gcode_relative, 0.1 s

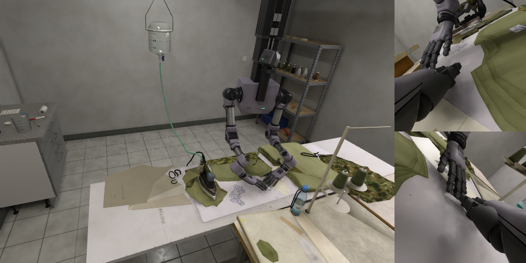R 507 -82 781, 13 15 -98, 17 97 18, 30, tips 56 104 75, 30 143 97, 5 153 102, -20 144 97, -44 122 85. L 410 106 759, 0 -24 -97, -55 81 -20, 29, tips 56 -104 74, 30 -143 97, 5 -153 102, -20 -145 97, -44 -123 85. Base. Camera 1617 -643 1890, -86 10 -50, 8 99 7

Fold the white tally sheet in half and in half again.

T1 G91 G1 X-1.1 Y0.6 Z-7.7
T2 G91 G1 X0.0 Y0.0 Z0.0 A0.0 B0.0 C0.0 S28.2
